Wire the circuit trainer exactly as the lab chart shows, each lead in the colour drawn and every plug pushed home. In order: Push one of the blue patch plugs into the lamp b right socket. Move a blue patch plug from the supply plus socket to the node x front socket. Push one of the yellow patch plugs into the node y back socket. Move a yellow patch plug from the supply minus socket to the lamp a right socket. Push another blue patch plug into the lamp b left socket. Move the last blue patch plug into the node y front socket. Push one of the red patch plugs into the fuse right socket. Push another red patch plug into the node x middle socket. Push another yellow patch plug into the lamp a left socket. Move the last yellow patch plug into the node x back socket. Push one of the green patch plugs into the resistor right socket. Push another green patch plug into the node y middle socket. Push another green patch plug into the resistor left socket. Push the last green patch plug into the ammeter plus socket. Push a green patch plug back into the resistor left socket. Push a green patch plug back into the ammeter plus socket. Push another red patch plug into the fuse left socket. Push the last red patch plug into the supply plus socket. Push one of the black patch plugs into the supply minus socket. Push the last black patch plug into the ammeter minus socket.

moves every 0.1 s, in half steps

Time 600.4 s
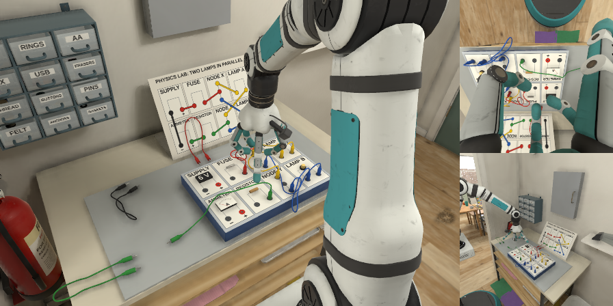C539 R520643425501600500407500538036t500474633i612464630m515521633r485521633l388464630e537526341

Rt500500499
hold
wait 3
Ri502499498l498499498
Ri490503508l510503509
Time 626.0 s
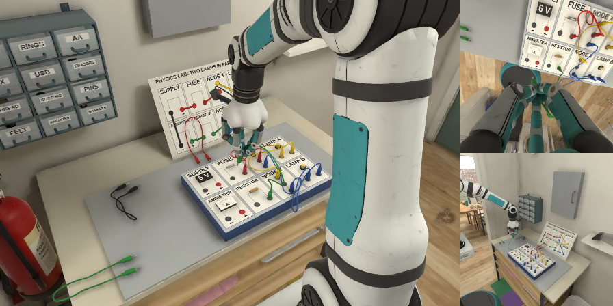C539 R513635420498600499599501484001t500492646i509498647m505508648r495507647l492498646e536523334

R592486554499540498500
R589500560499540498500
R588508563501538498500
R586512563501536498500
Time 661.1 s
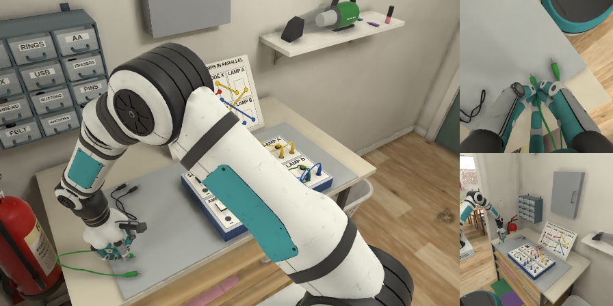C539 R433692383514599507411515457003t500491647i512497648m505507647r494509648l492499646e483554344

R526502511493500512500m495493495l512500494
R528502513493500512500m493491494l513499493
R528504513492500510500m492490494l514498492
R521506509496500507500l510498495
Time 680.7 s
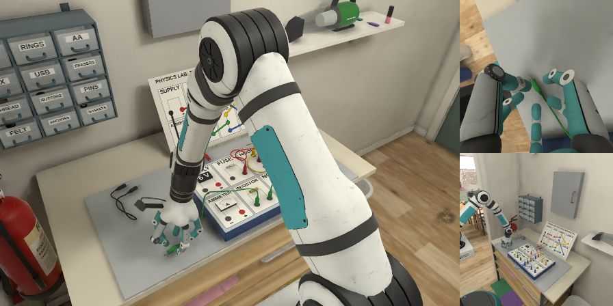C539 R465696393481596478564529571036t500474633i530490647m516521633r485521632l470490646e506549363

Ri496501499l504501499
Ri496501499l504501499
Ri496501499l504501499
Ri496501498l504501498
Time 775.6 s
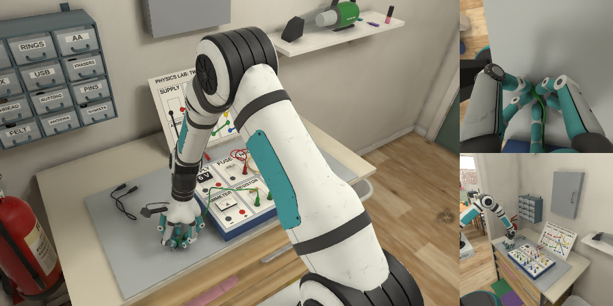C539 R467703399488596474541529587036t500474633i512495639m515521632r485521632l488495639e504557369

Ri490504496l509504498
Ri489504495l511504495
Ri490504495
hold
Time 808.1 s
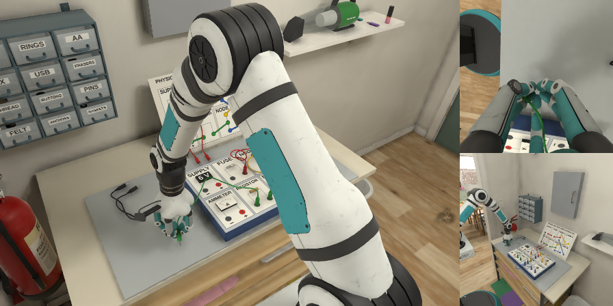C539 R466692400499600493517507598012t500487647i513496647m508511646r492512647l491497644e504546358

Ri498500500m499498500l504500499
Rt500506499i493502499m496494499r504493499l505501500
Rl508501499
Ri494502498r504493498l508500498
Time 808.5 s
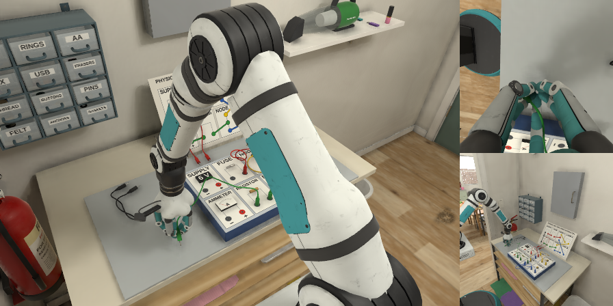C539 R466692400499600493517507598008t500488648i511496648m506509647r493511648l492499646e504546358

Rl509499498
Rt500507496l510499497
Rt500512493l507499498
Rt500517490l503499498
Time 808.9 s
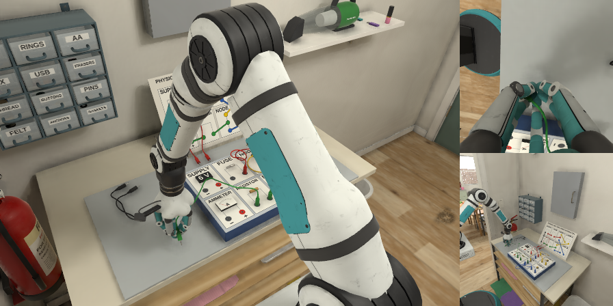C539 R466692400499600493517507598007t500489648i510496647m506509647r493511649l493499647e504546358

Rt500520487l501498498
Rt500523485l499495499
Rt500521486l502493498
Rt500508496l503496499
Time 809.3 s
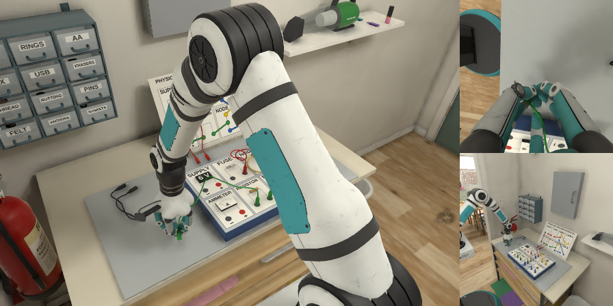C539 R466692400499600493517507598005t500494645i511499647m506510648r493512649l491501646e504546358

Rt500502499l504497499
Rt500501499
Rt500504498l504498499
Rt500507496
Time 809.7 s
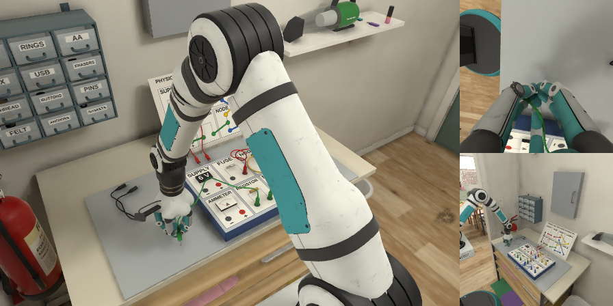C539 R466692400499600493517507598006t500491647i511497647m506509647r493511649l491499646e504546358

Rt500510494m498496498
Rt500512492
Rt500513491
hold
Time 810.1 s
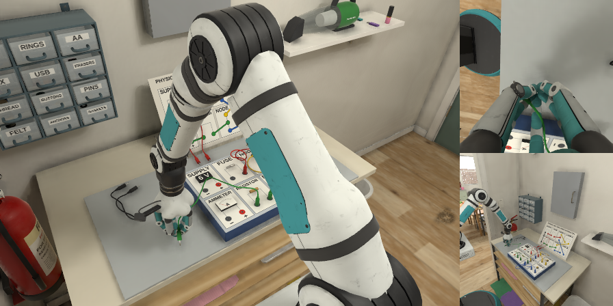C539 R466692400499600493517507598005t500493646i511498647m506509648r493511649l491500646e504546358

Rt500505497
Rt500502499
Rt500502500
Rt500503499
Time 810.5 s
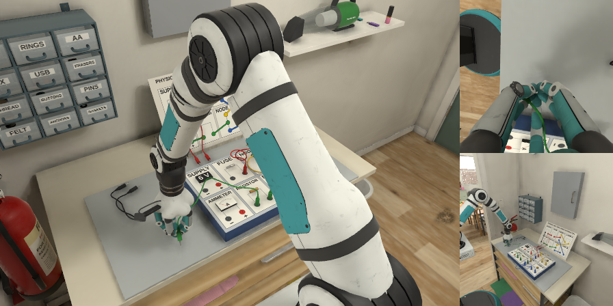C539 R466692400499600493517507598006t500490647i511497647m506509647r493511649l491499646e504546358

hold
Rt500507497
R502494499t500510495
R504480499t500512492
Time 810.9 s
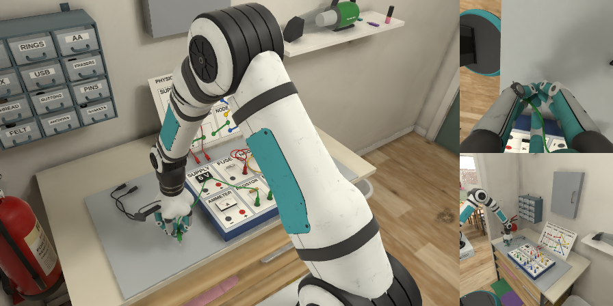C539 R466692400499600493517507598006t500491647i511497647m506509647r493511649l491499647e504546357

R504464499t500514490
R502458499t500514490
R502462499t500510493
R502478499t500504498
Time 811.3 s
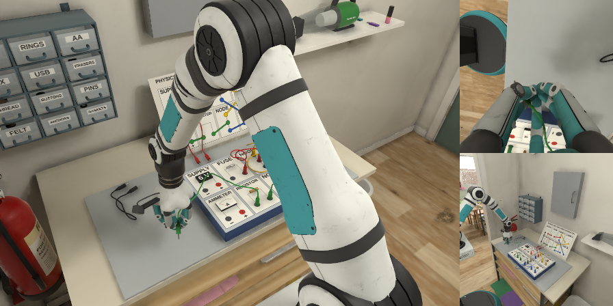C539 R466684400498600493517507598005t500493645i511498647m506509648r493512649l490500646e507542354

Rt500502500
R502498499t500502500
Rt500503499
Rt500505497
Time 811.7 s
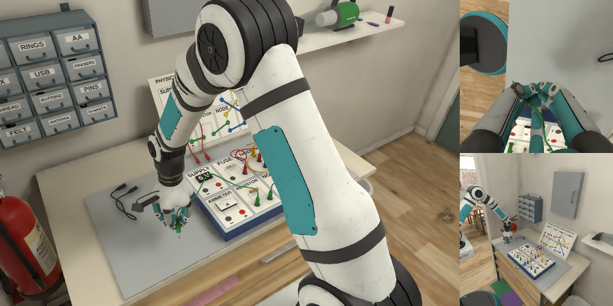C539 R466684400499600493517507598006t500491648i511497648m506509647r493511649l490499647e507542354

Rt500504494i504498502m500498496r502496495l494496503
R502492501t500484483i556481506m509512486r493509485l443480507
R502486501t500479482i596468486r492511488l403467487
R503482503t500483490i585472483m506509489r492511491l415472484
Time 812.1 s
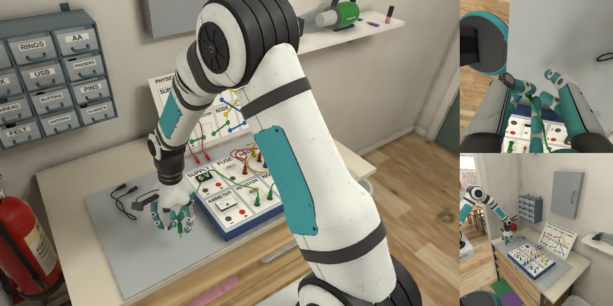C539 R466683400499600493517507598012t500486638i535489655m508511639r492511640l465489655e507541353

R505480503t500493500i553483478m505507497r494508495l447482478
R503480503t500501501i522493485m503504499r498503497l477492485
R502480501i512496491l489496491
R502486501t500501499l492498493
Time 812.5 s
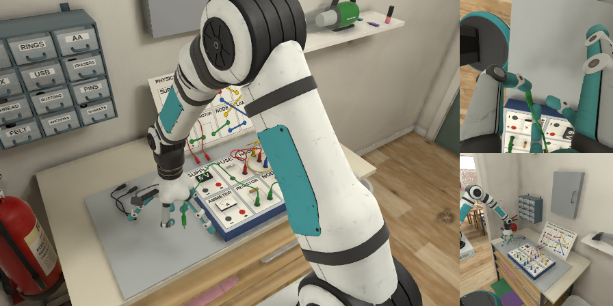C539 R466678400499600493517507598035t500474632i609465633m515520633r485521633l392465633e509539352

Rt500499500i504499496
hold
hold
hold
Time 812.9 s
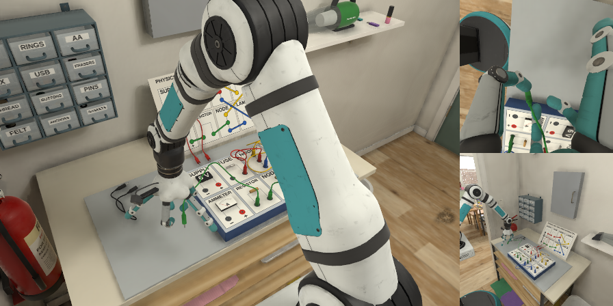C539 R466678401499600493517507598036t500474632i612464629m515521633r485521633l387464629e509539351

Ri499500501l502500501
Ri485505511l514504510
Ri484505512l516505512
Ri484505511l516505511
Ri483506509l517506509
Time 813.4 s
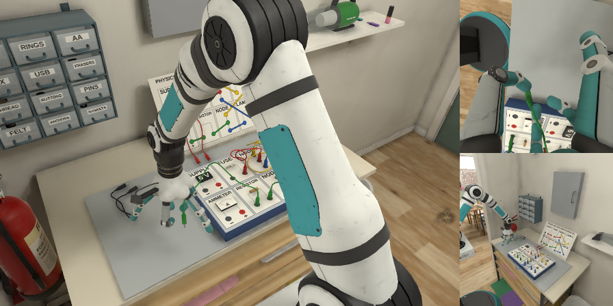C539 R466678401499600493517507598037t500474632i598468640m515521633r485521633l401468639e509539351

Ri482506508l518506508
Ri482506507l518506507
Ri482506506l518506506
Ri481506505l519506505
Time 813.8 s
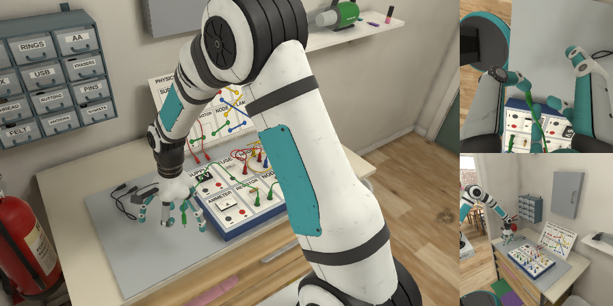C539 R466678401499600493517507598037t500474632i578475648m515521633r485521633l422475648e509539351

Ri481506503l519506503
Ri481506502l519506502
Ri481506501l519506501
R504502501496500501500i481506500l519506500
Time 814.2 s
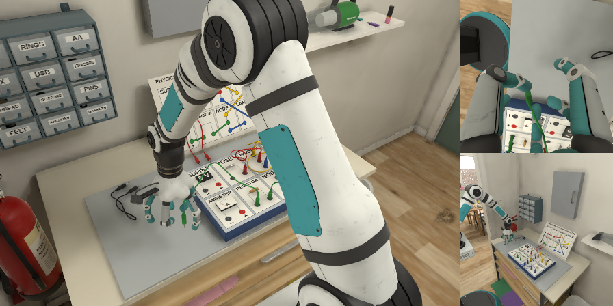C539 R466678401499600493517507598036t500474633i556482652m515521633r485521633l444482652e509539351

R504520507476500504500i484505499l517506498
R503542512457500508500i489504498l513504498
R504554513465500508500i492502497l509503497
R505550511i494502497l507502497
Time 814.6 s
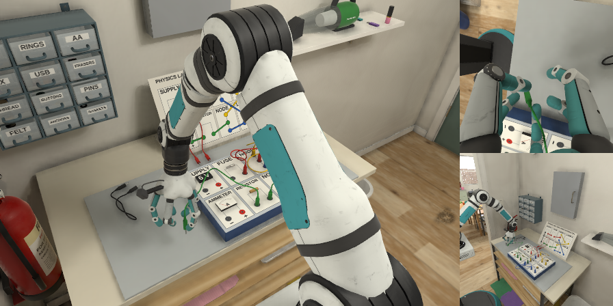C539 R467686402495596472517529594037t500474632i539487650m515521633r485521633l462488650e507549363

R503528503i495502497l505502497
Ri496501497
Ri497501498
hold
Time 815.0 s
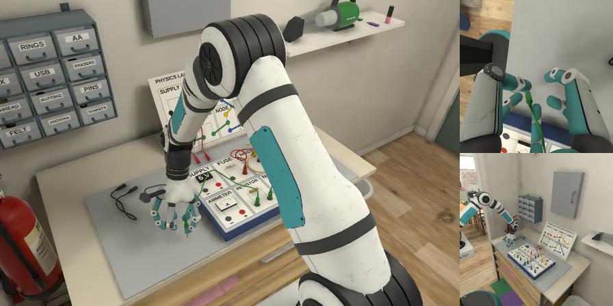C539 R467689403494596471517529594037t500474632i533489647m515521633r485521633l466489647e506552365

hold
hold
R512502499519516486500
R518504497537530477500
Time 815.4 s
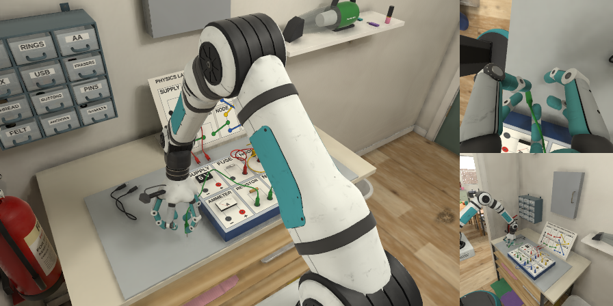C539 R468690403497597476522524595037t500474632i533489646m515521633r485521633l467490647e506550364

R517504493544534478500
R513504496541530482500
R512504499537528485500
R512504499534524488500
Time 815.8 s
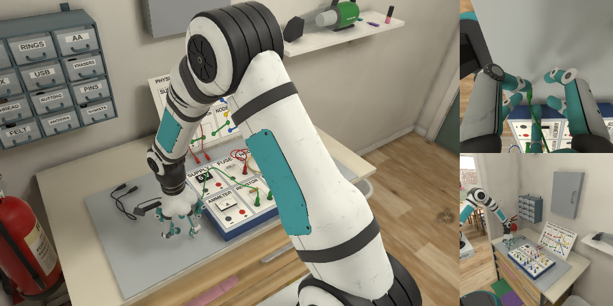C539 R471691403509600505544492589037t500474633i533489646m515521633r485521633l466490647e503545356

R514504498533522491500
R518506497531522491500
R527510499521516494500
R538516502
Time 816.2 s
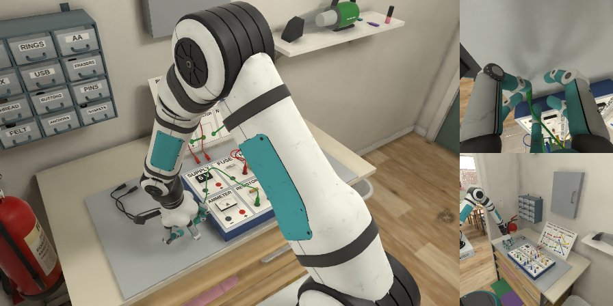C539 R474693404517596523555472578037t500474633i533489646m515521633r485521633l467490647e500545352

R532512504
R516504500
hold
R502498499
